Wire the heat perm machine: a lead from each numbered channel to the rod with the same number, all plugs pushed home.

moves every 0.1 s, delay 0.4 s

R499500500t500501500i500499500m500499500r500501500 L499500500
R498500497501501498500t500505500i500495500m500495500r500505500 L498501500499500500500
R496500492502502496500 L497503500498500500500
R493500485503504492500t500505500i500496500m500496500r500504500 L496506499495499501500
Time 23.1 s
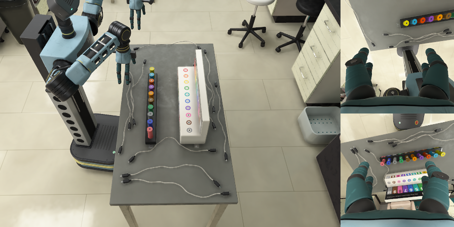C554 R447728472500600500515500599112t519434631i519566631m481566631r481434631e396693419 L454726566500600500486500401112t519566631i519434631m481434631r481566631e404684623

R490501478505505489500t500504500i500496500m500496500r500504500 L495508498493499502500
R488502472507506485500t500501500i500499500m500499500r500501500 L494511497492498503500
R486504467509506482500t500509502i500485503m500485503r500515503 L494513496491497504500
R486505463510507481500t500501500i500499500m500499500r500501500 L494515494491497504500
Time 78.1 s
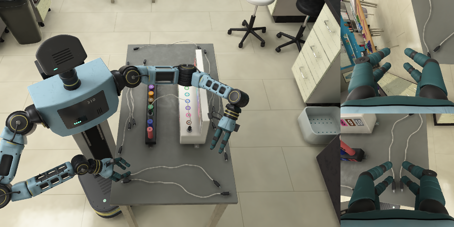C554 R444798380575564516513508401019t519483631i519518631m481517631r481483631e334753337 L545752383462562431528579555028t519522631i519478631m481478631r481522631e516739475

hold
hold
R498501501500500503500 L500503499502501498500
R497502502499499506500 L502506498504502495500
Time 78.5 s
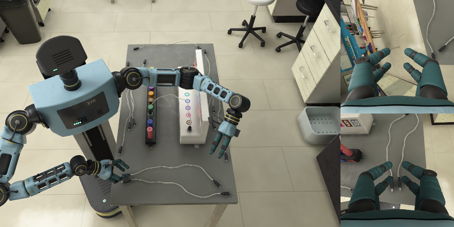C554 R443798378576564514511508401019t519483631i519518631m481517631r481483631e333753338 L545752380461562432529579555028t519522631i519478631m481478631r481522631e517739472

R495504504498498511500 L505512496507503491500
R494506505497497515500 L507517494510504488500
R492506506496496518500 L509527492513506486500
R492506507495496521500 L511535491515507484500
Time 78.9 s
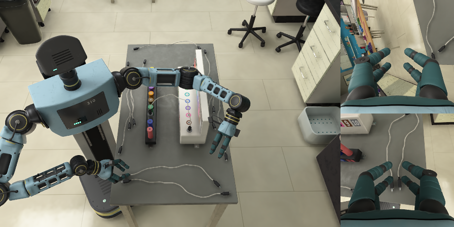C554 R443798378575564514511508401019t519483631i519518631m481517631r481483631e333753338 L545752380461562432529578555028t519522631i519478631m481478631r481522631e517739472

R491505508495496522500 L511542490516508483500
R491505509494495523500e543485493 L511546489517508483500
R492505509494495523500 L511549489517509483500
R493506509493495524500 L511552490518509483500
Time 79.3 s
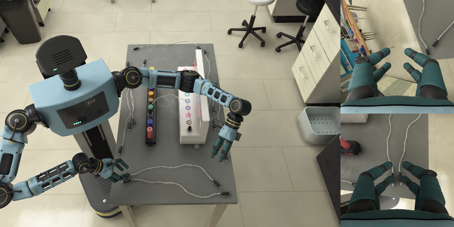C554 R442800379565575514513507401019t519483631i519518631m481517631r481483631e339750335 L547758378466573441541569560028t519522631i519478631m481478631r481522631e518740466

R494506508493496524500 L510553491518509483500
R495506507492496523500 L509554492518509483500
R497506506492496522500 L507555494518510484500
R499507505493496522500 L505554496517510484500
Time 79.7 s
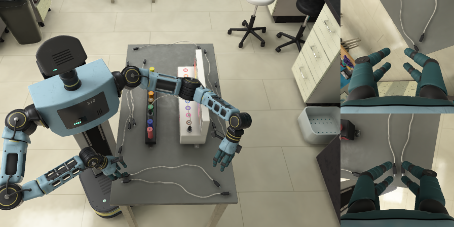C554 R439803382543590512516505401019t519483631i519518631m481517631r481483631e352746333 L552773375475587458557548566027t519522631i519478631m481478631r481522631e518742456

R502510504494496519500 L502553500515508486500
R504514504495497515500 L499549502512506488500
R505518504497498510500 L496541505509504492500
R505518503 L495531505
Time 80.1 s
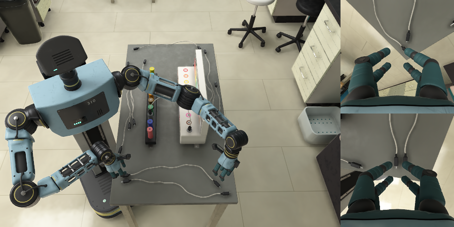C554 R437805384517598505520502402019t519483631i519518631m481517631r481483631e367744334 L556792372489597479571523567027t519522631i519478631m481478631r481522631e516744445

R503513502499499502500 L496519504
hold
hold
R499501500
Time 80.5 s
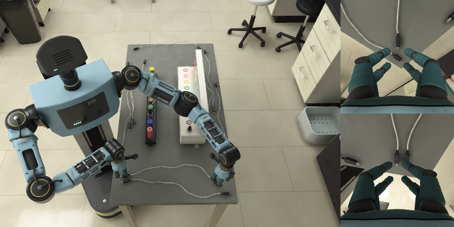C554 R438810385498600500524500403019t519483631i519518631m481517631r481483631e379744339 L557808373501600495578503562027t519522631i519478631m481478631r481522631e513748440

hold
hold
hold
hold
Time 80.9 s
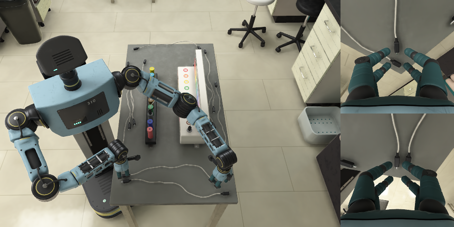C554 R439813386496600499525500403019t519483631i519518631m481517631r481483631e381746340 L556813374502600497579500562027t519522631i519478631m481478631r481522631e513750439

L498498501
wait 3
R503506502500502500500 L494505504500499500500
R507514503 L491513507500498500500
R512523505500503500500e512509511 L487522512500497500500
R514528505 L486528515500497500500
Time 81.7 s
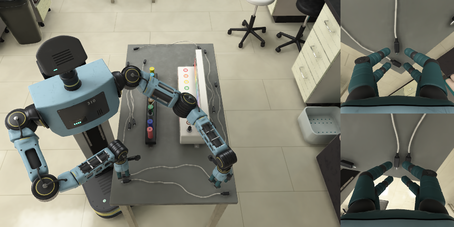C554 R439813385496600499525500403019t519483631i519518631m481517631r481483631e381746340 L556813374502600497579500562027t519522631i519478631m481478631r481522631e513750440

R513527504500502500500 L488527513
R508523503 L491523509
R504514502 L494514505
hold
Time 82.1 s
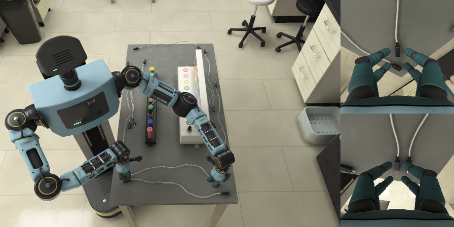C554 R441817386496600499523500403019t519483631i519518631m481517631r481483631e383748342 L554817376502600497578500563027t519522631i519478631m481478631r481522631e513752442

R499503500500500499500
hold
Li500499500
hold
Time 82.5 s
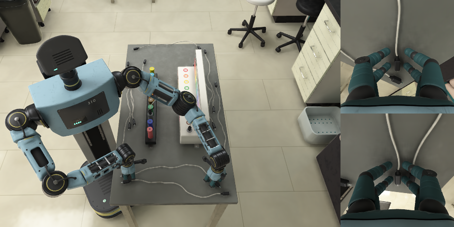C554 R445825387495600499521500402019t519483631i519517631m481517631r481483631e386751346 L551825379502600497576500564027t519522631i519478631m481478631r481522631e512755446

Rt500505500i500495500m500494500r500505500 Lt500496500i500504500m500505500r500496500
R499503500
Rm500494500r500505500 Lr500496500
Rt500505500i500495500m500499499r500500499 Lt500496500i500504500m500505500r500496500
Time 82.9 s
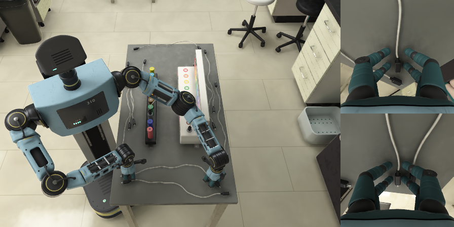C554 R445825387496600499521500402018t518483631i519517631m481517631r481483631e386751346 L551825379502600497576500564027t519522631i519478631m481478631r481522631e512755446

Rt500505498i500493497m500490496r500509497 Lt500496500i500504500m500505500r500496500
Rt500514493i500478489m500474487r500524488 Li500504500m500505500r500496500
Rt500521487i500468479m500463476r500536477 Lt500496500i500504500m500505500r500496500
Rt500518490i500473482m500465478r500535479 Lt500496500i500504500m500504500r500496500
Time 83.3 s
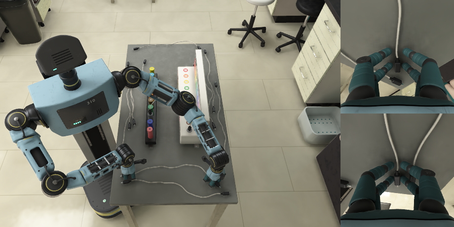C554 R445825387497600499521500402011t518487631i519514631m481514632r481486632e386751346 L551825379502600497576500564021t519518631i519481631m481482631r481519631e512755446

Ri500473482 Li500504500m500499500r500501500
Rt500518490i500472481m500465477r500535478 Lt500501500i500501500m500502499r500499499
Lt500491496i500515494m500518492r500483493
Lt500482490i500529483m500532481r500468482
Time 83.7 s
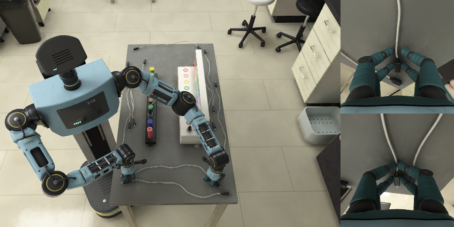C554 R445825387496600499521500402000t519492629i519508629m481511631r481487631e386751346 L551825379502600497576500564013t519514631i519485631m481487631r481515631e512755446

Lt500475485i500536474m500540471r500460472
Lt500480488i500531478m500538473r500461474
Lt500480488i500531477m500538472r500461473
Lt500479488r500460473
hold
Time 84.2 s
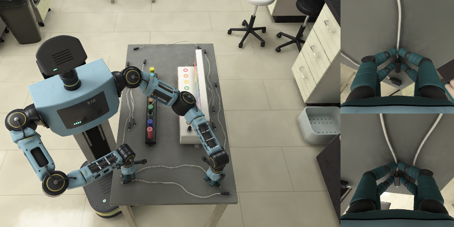C554 R445825387496600499521500402000t519492629i519508629m481511631r481487631e386751346 L551826379502600497576500564000t519508629i519492629m481489631r481514631e512755446

hold
Lt500480488
Lm500537473r500461474
Lt500481489i500531478r500462474
Lm500537474
R499496500 L498495501i500530478r500462475
R500488500 L497487501m500536474e504493503
R503477500 L495475501t500482489i500530479
R505467500500500499500i500472482 L491464501499499500500m500536475
R507464500501500497500 L487455501497496501500
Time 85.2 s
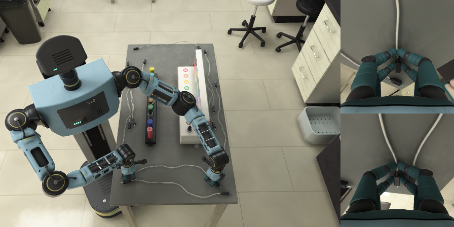C554 R445825387496600499521500402000t519492629i519508629m481511631r481487631e386751346 L551826379502600497577500564000t519507628i519493629m481490630r481514630e512755446

R506466500502500495500 L483448500493492501500
R505473501503500492500 L480446500489487503500
R503480501504500491500e489493490 L480446500487484503500
R502485502505500490500e487495490 L480448499485483504500
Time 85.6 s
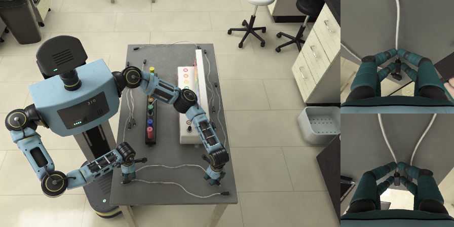C554 R446820387496600499521500402000t519492629i519507629m481511631r481487631e386749345 L550819379503600496576500565000t519507628i519493629m481490630r481514631e514753449

R501488502505500489500 L481450499484483504500
R501489503505500489500 L481452499484482505500
R500489504505500489500 L482452499484482505500
R500489504505500489500 L482453498484482505500
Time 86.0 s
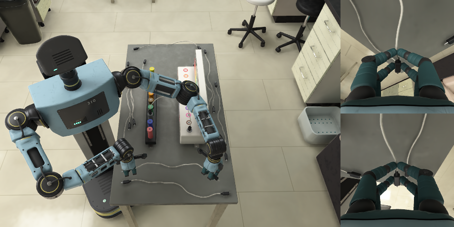C554 R449810387503600502521501402000t519492629i519507629m481511631r481487631e384746342 L545803379502599487568509573000t519507628i519493629m481490630r481514631e516748458

R500489505505500489500 L482454498484483505500
R500488506505500489500 L481455497483483505500
R500488506505500489500 L481456497483483506500
R500488506505500488500 L481458497484483506500
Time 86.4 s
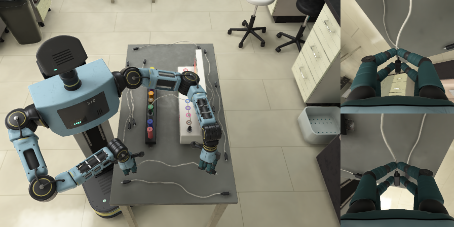C554 R450806388515598508521504402000t519492629i519507629m481511631r481487631e379745339 L539786378503595469551525582000t519507628i519493629m481490630r481514631e517742468

R500489507505500488500 L481459496484483507500
R500489507505500488500i500473482 L482461496484483507500
R500489507505500488500 L483463496484483507500
R500489508505500488500 L484466497485483508500
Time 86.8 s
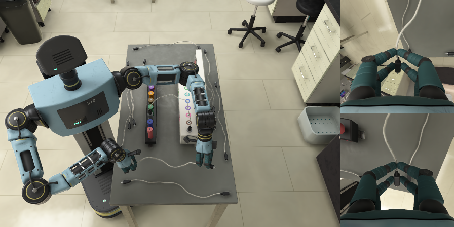C554 R450802390528595513522507403000t519492629i519507629m481511631r481487631e374746337 L533772377506588453533543584000t519507628i519493629m481490630r481514631e517735477

R500489509505500488500 L486469498485483508500
R500489509506500488500e484505498 L488472499485483509500
R500489509506500488500e484505499 L490475500485484509500
R500490508505500488500e484506499 L492479501486485509500e491479514
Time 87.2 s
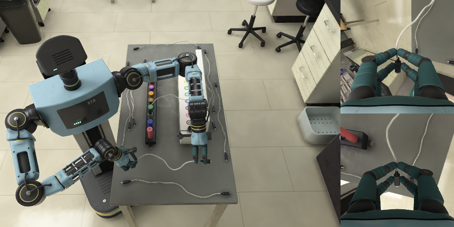C554 R451799392540590518523509403000t519492629i519507629m481511631r481487631e368748336 L528758375510579440512559580000t519507628i519493629m481490630r481514631e516727483

R500491508505500489500 L495484501488487508500
R500492507504500490500 L497488502490489507500
R500494506504500492500 L498491502492491505500
R500496504 L499494502494494503500
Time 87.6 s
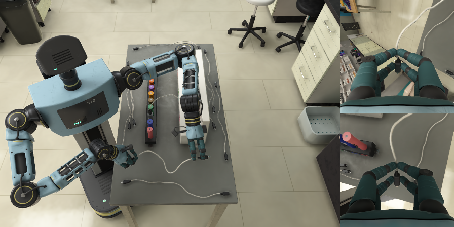C554 R452795395552582523524512404000t519492629i519507629m481511631r481487631e363750335 L524749374516569430491572569000t519507628i519493629m481490630r481514631e513718489

hold
hold
hold
hold
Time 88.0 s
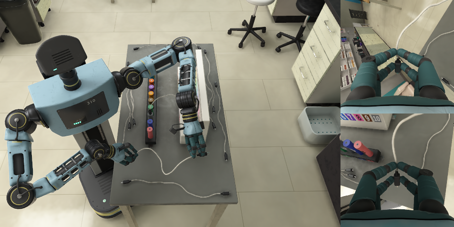C554 R452792397561575527526514404000t519492629i519507629m481511631r481487631e358752336 L524744374521562424476578557000t519507628i519493629m481490630r481514631e510713493

B499500501
B495500509
B486499524
B477497542
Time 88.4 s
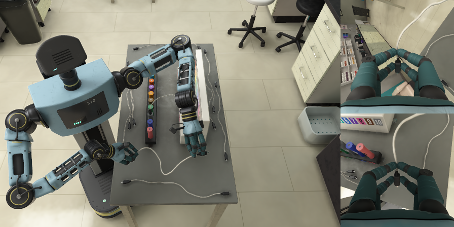C554 R453792398562573528526515405000t519492629i519507629m481511631r481487631e358753336 L524743374522560423474580554000t519507628i519492629m481490630r481514631e509712493

B469496555
B464496563
L497498501 B462496566
B463495565
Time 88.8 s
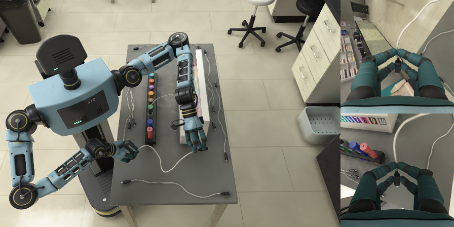C554 R453792403561573531530515406000t519492629i519507629m481511631r481487631e360753337 L525744383525560424471579553000t519507628i519492629m481490630r481514631e506712499

B467496557
B475497545
B484498530
hold
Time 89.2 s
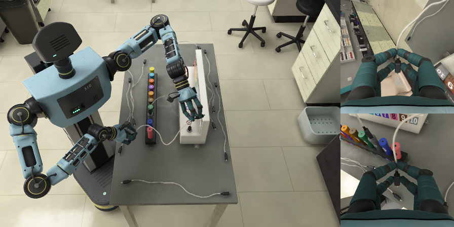C554 R449791429554573542548514413000t519492629i519507629m481511631r481487631e370753344 L523743423540560430462580546000t519507628i519493629m481490630r481514631e485712530

hold
hold
hold
hold
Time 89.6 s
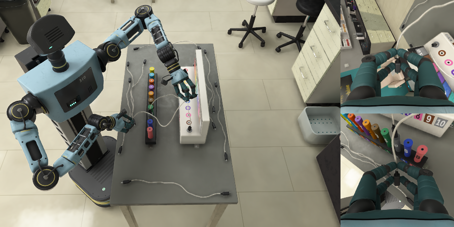C554 R444791443549573548558514420000t519492629i519507629m481511631r481487631e376753351 L518743446548559435457580541000t519507628i519493629m481490630r481514631e465713551

hold
hold
hold
hold
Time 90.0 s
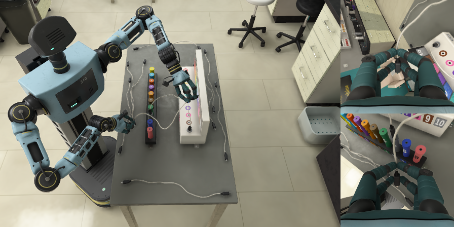C554 R445792442549573548557515420000t519492629i519507629m481511631r481487631e377753351 L520744444547560435456580542000t519507628i519493629m481490630r481514631e465712551

hold
Lm500536474
hold
R498499501501500499500 L498499501499499500500
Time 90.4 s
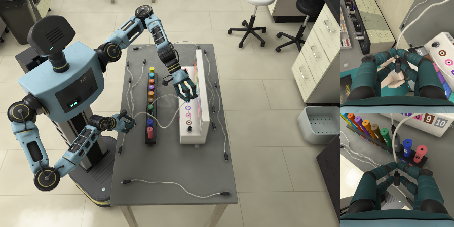C554 R444792442549573548558515420000t519492629i519507629m481511631r481487631e377753351 L519743445547560435456580542000t518507628i519492629m481490630r481514631e465712551

R498497502502500498500 L499498502497498501500
R498495504504500496500 L499498504493496502500
R498493506507500493500 L500498507490494504500
R497492509509500491500 L500502511487492505500
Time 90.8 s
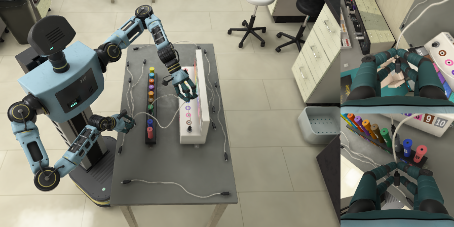C554 R444792442549573548558515420000t519492629i519507629m481511631r481487631e377753351 L519743445547560435456580542000t518507628i519492629m481490630r481514631e465712551

R497491512512501488500 L501507516485491507500
R497489514514501486500 L500517524483491509500
R497489516516501485500 L499527532482492511500
R497489517517500484500 L497536539482493513500
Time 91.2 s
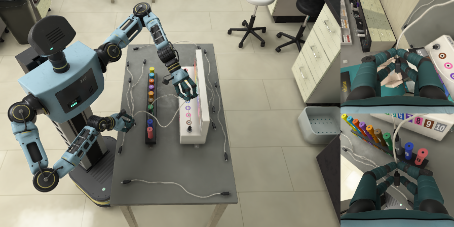C554 R444790444552568552558516420000t519492629i519507629m481511631r481487631e375754351 L520743446549556433452581533000t518506628i519492629m481490630r481514631e462710553

R498490517518500484500 L495542544483494513500
R498491517517500484500 L492545547485493513500
R499493517517500485500 L489545548486492514500
R499494517516500485500 L485543546487492516500
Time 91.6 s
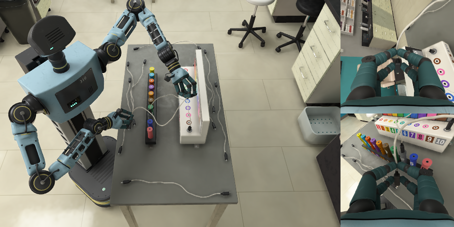C554 R444786449562550560560519423000t519493629i519507629m481511631r481487631e368761352 L520749454550548428441580512000t518506628i519492629m481490630r481514631e454704556

R500495517515500486500 L482540541489491518500i500531478
R501496517514500486500 L482535534491492519500
R503497516513500487500 L482530526492492520500
R505499515513500488500 L484524519492493521500
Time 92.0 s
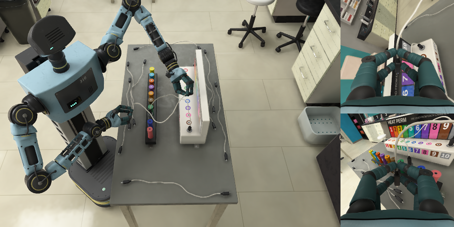C554 R444783455568526568564523427000t519493629i519507629m481511631r481487631e359770357 L518764469549542424429570493000t518506628i519492629m481490630r481514631e447698557

R507500515512500489500 L486519514492494522500
R509501515512501490500 L489515510491495522500
R511503516511501490500 L492511505491496522500
R514505519508501491500 L499510496488497519500
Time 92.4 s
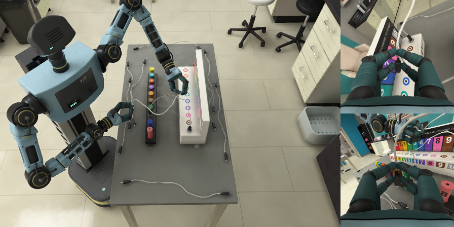C554 R445781460570505571568524431000t519493629i519507629m481511631r481487631e353779366 L513776481547544423417552479000t518506628i519492629m481490630r481514631e448694555

R517507522502500493500t500517490 L506512482484499515500
R520509525495500495500 L513516469481500510500
R522510527488500497500 L517520458478500505500
R523508528485500499500 L519520452477500502500
